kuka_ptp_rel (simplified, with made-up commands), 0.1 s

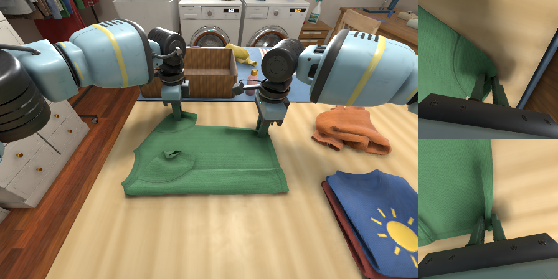R joints 132 28 -100 84 97 -85 -36, 591 -148 814, 0 0 -100, 100 2 0, 16. L joints 133 11 -105 54 -76 84 -48, 665 110 814, 0 0 -100, 100 1 0, 18. Torso joints 276. Base. Camera 231 1 1175, 67 1 -74, 2 -100 0

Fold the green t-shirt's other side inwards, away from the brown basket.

R: PTP_REL {A1 -0.01, A2 0.01, A3 0.02, A4 0.07, A5 -0.02, A6 0.02, A7 0.04}
R: GRIP(11.2)
L: PTP_REL {A1 0.07, A2 0.24, A3 -0.01, A4 0.59, A5 -0.04, A6 -0.11, A7 0.35}
L: GRIP(12.9)
